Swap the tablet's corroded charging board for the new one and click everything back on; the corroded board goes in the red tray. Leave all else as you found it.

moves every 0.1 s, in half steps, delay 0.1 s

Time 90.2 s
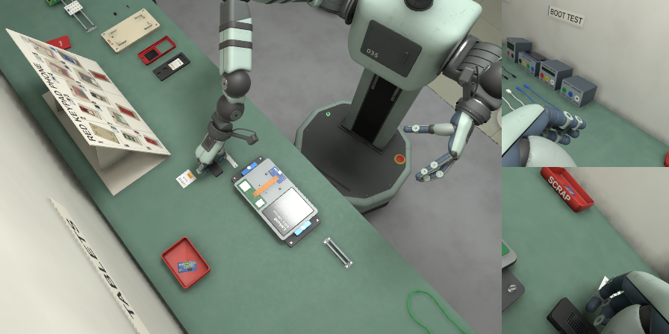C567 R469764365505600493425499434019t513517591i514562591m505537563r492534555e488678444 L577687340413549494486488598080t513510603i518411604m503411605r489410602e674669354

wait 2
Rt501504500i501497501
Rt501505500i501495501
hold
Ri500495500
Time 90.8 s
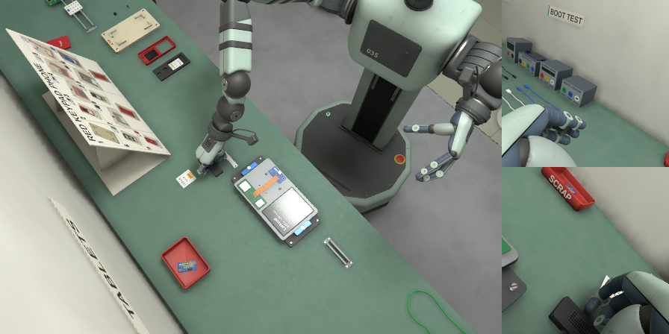C567 R469764365505600493425499434016t514520591i514560592m505537563r492534555e488679444 L577687340413549494486488598080t513510603i518411604m503411605r489410602e674669354

Ri500494500
Rt500501500i500494500
Rt500499499i501498499
Rt500504498i501495497m500500498r500500498
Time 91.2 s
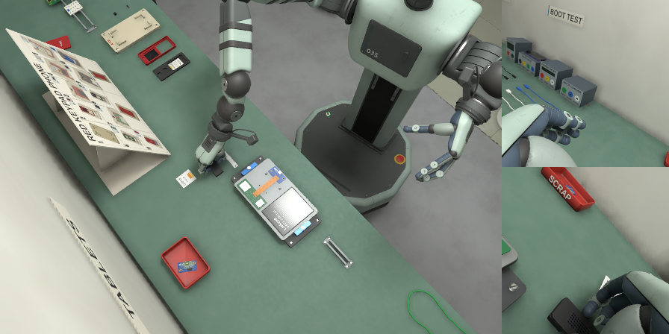C567 R469764365505600493425499434012t514521591i514555593m505537563r492534555e488678444 L577687340413549494486488598080t513510603i518411604m503411605r489410602e674669354

Rt501508496i502492495m500500497
Rt500509496r500500497
Rt501511496i502489495m500500497
Rm500500497r500500498
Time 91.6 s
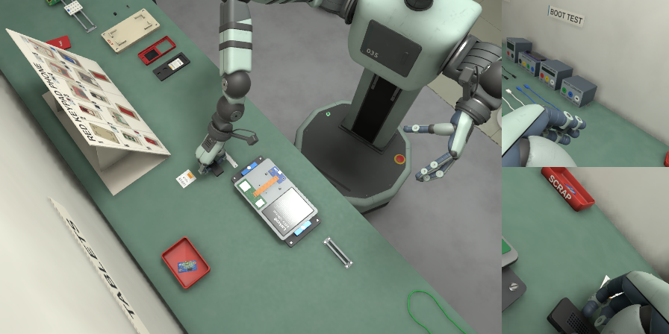C567 R469764365505600493425499434012t515521591i515555592m505537560r492534553e488679444 L577687340413549494486488598080t513510603i518411604m503411605r489410602e674669354

Rr500500498
Rm500500497r500500498
hold
R501498502m500500498r500500498
R501492502m500500498r500501498
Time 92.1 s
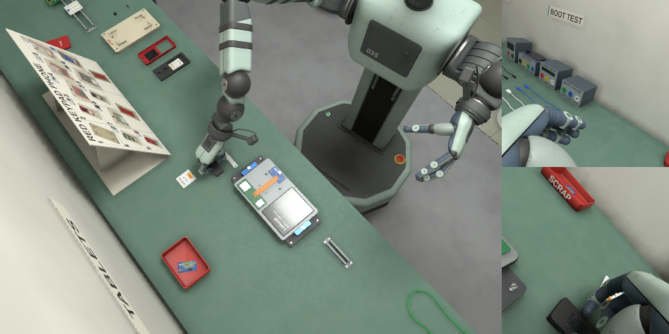C567 R469764365505600493425499434012t515522591i515555592m505537556r492534550e488679444 L577687340413549494486488598080t513510603i518411604m503411605r489410602e674669354

R501478502
R503458501497500502500
R515448497486500512500m500501498r500501498
R534448490471500521500
